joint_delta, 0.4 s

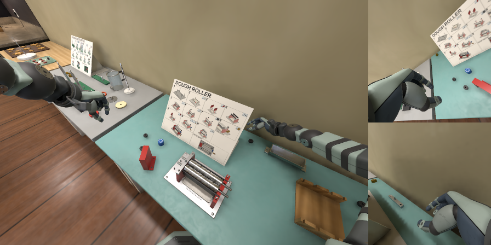R joints 107 63 41 79 0 -13 -20, 621 -360 947, 26 70 -67, 93 -36 -2, 15, tips 12 20 104, 13 59 106, 5 36 63, -8 34 55. L joints 160 52 48 112 64 -16 -42, 475 261 1172, 0 0 -100, -98 18 0, 12, tips 13 -22 105, 13 -56 105, 5 -37 62, -8 -34 55. Torso joints 745. Base. Camera 135 -3 1480, 70 -1 -71, -2 -100 0

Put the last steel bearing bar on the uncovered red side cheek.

R364387536378416514558500t500500500i500500500m500500500r500500499 L501501500501501500500501t500500500i500501500m500500500r500500499 B500500500
